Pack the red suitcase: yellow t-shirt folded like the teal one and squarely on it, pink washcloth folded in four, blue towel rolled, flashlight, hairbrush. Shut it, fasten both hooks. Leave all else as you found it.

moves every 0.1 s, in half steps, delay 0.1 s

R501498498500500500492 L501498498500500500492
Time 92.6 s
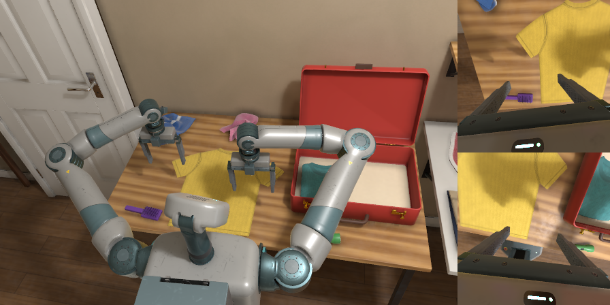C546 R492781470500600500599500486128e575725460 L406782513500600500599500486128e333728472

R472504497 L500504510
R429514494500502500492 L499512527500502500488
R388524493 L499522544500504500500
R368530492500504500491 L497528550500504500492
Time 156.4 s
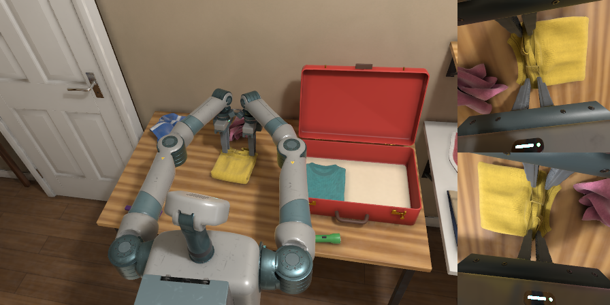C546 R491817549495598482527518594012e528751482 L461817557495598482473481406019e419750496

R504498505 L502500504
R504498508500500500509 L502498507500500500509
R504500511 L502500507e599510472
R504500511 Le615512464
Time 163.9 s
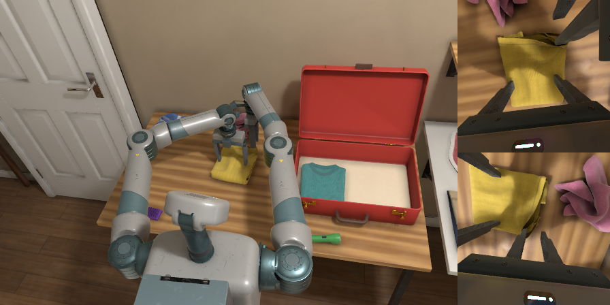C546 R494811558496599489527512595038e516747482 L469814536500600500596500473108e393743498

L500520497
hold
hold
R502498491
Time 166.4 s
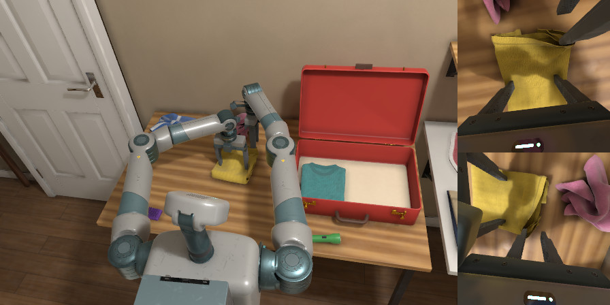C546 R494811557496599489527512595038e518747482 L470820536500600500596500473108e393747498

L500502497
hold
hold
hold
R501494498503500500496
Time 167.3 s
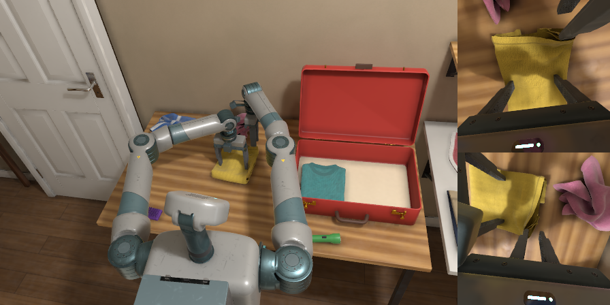C546 R495810559497600491527510596024e518747482 L470820536500600500596500473108e393747498

R504486505506500499500
R502486504506500499500
R503484502506500499496
R504482501
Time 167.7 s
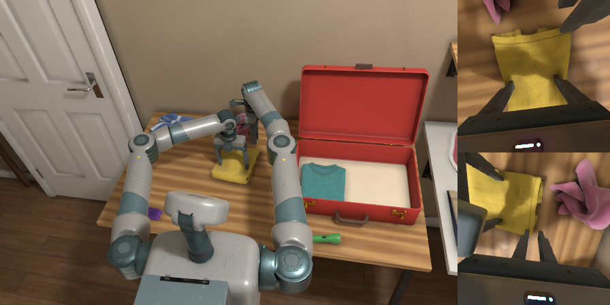C546 R495808560498600494527506596020e519746482 L470820536500600500596500473108e393747498

R502480501503500500500
R502478501504500498500
R503478500504500498496
R504476498
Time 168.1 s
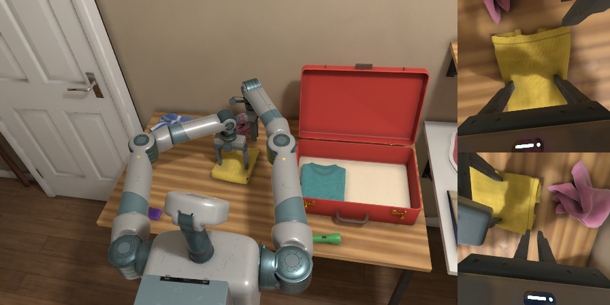C546 R495805561499600496528504596016e519744482 L470820536500600500596500473108e393747498

R502476497
hold
R498490496
hold
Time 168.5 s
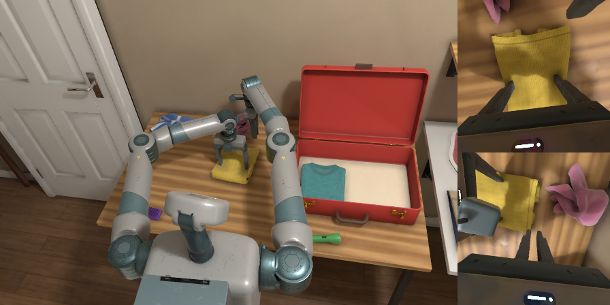C546 R496801562499600497528504596016e518742482 L470820536500600500596500473108e393747498

hold
hold
R522484481503500500503
R541472469504500498506e607482488
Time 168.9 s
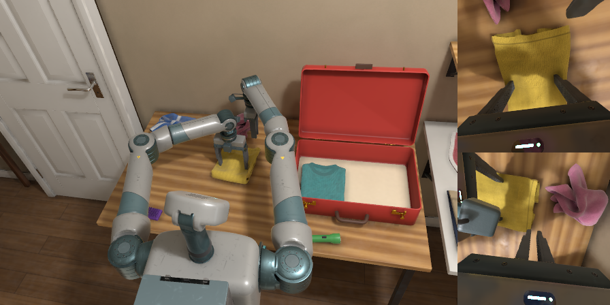C546 R496801562499600497528504596016e517742482 L470820536500600500596500473108e393747498

R562460452506502499500
R566456442
R561460433503500500500
R555464431503500500506
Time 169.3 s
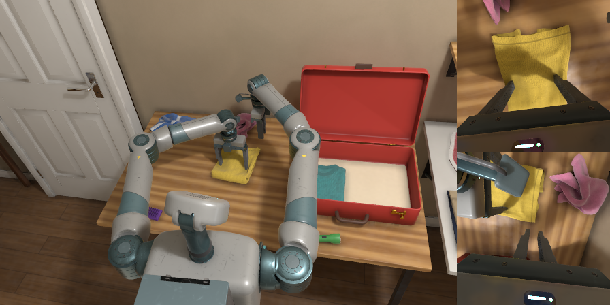C546 R505795555500600500528500596022e538738479 L470820536500600500596500473108e393747498

R547470425
R540476420500500500503
R534482413
R530486407497498500503e579492462
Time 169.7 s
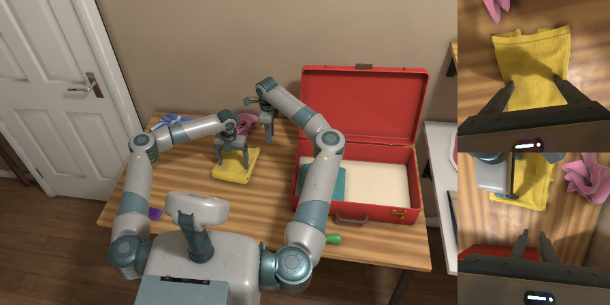C546 R512791543500600502528498596031e557736473 L470820536500600500596500473108e393747498

R526486399
R522488391497498500503
R515488384
R510492377497496500503
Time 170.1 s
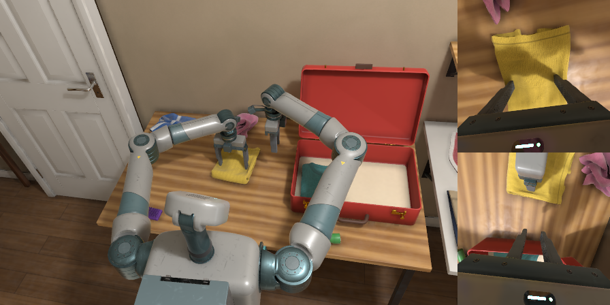C546 R516789527500600501527499596037e572735465 L470820536500600500596500473108e393747498

R505494371
R500496364497496500500e562498452
R497496388
R498496430
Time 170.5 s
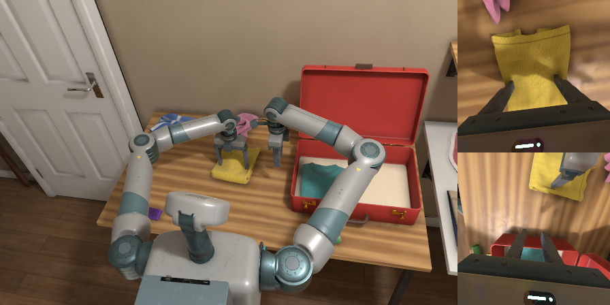C546 R517788506500600502525498597040e584735457 L470820536500600500596500473108e393747498

R497498470
hold
hold
hold
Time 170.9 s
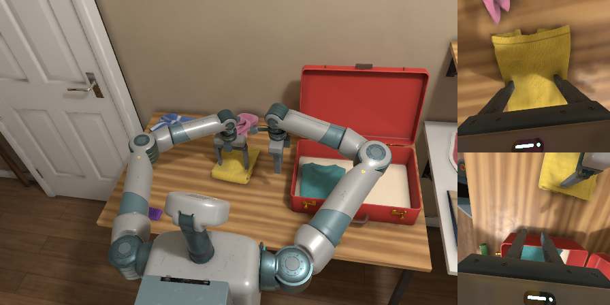C546 R517788500500600501525499597040e587734454 L470820536500600500596500473108e393747498

hold
hold
R497498500
R496498502
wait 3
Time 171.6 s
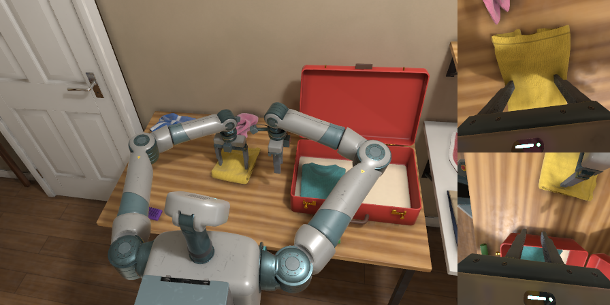C546 R517788501500600500525500597040e587734454 L470820536500600500596500473108e393747498

hold
L498502499500500500500
L501504498500500497500
L501506498498500496500
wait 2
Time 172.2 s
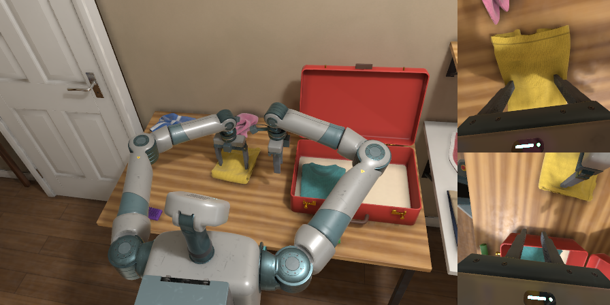C546 R517788501500600500525500597040e587734454 L470820536501600500596499472108e393748498

hold
R500498500
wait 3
L498504496501506498500
L499504492501520498500
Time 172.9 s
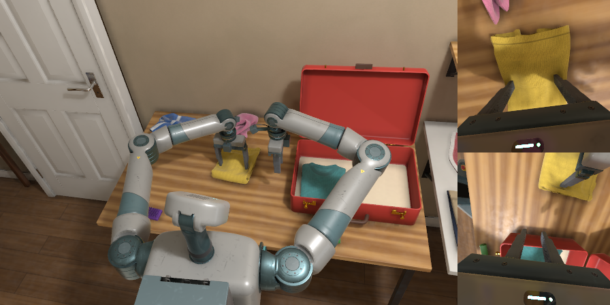C546 R517788501500600500525500597040e587734454 L470820536502600499596498472108e393748498

L500504487500534500500
L499502484500542500500
L499504484500544500500
L498504486498546499500
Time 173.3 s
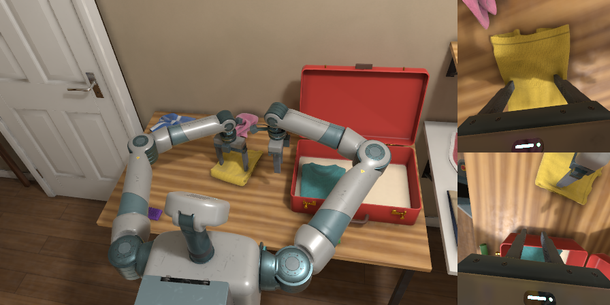C546 R517788501500600500525500597040e587734454 L470820534502600500590498456108e392748498

L496504485498546499500
L498502483500546500500
L498504483500546500500
L499504484500546500500
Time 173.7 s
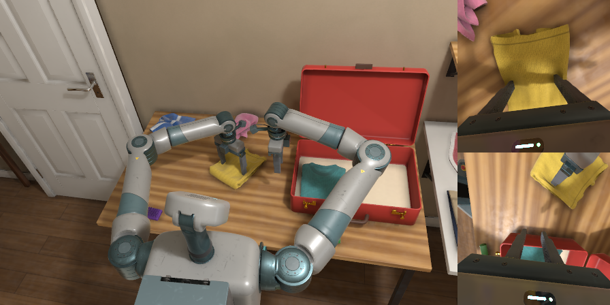C546 R517788501500600500525500597040e587734454 L470820532502600499576498435108e391749498

L499504484500546500500
L498504483500546500500
L498504483500546500500
L498504483500546500500
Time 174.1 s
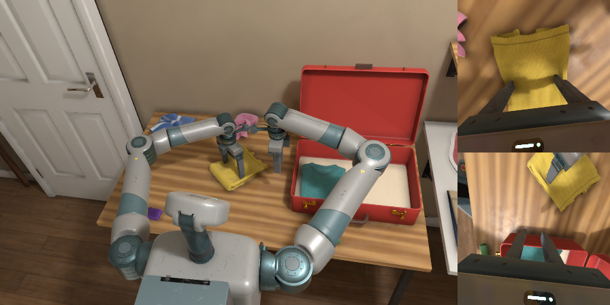C546 R517788501500600500525500597040e587734454 L470820530501600499557498418108e390749498

L498504483500546500500
L498504483500546500500
L498504483499546502500
L498504483499546502500
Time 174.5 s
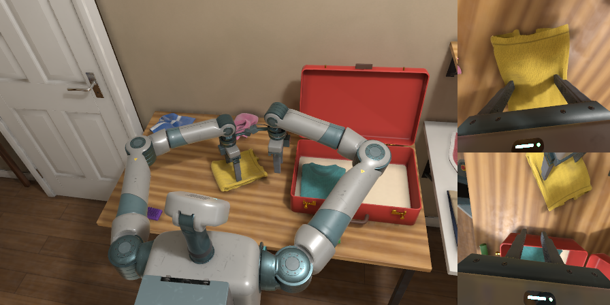C546 R517788501500600500525500597040e587734454 L470820528501600499534499406108e389750498

L499504484500546500500
L499504484500546500500
L498504483500546500500
L498504483500546500500
